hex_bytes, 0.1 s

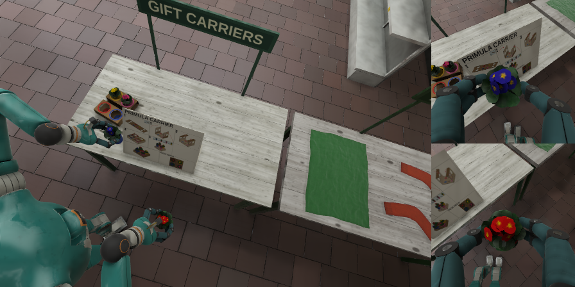R -89 866 28, 43 84 33, 58 2 -81, 51, tips 0 -35 145, 12 33 146, -12 34 146. L -332 863 368, 51 77 38, 60 0 -80, 52, tips 0 35 145, 12 -35 147, -12 -34 147. Base. Camera 1240, 11 92 37, 99 -12 0

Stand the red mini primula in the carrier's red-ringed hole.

800800800800800800B6C800800800800800800800800800800800800800800800B4B80080080080080080080080080077C8E97E1
